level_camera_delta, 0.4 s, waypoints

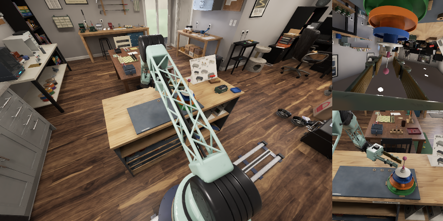R 145 559 880, 99 8 -8, 8 0 100, 45. Camera 773, 0 70 71, 100 0 0

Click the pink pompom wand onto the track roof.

R438469504500500500545
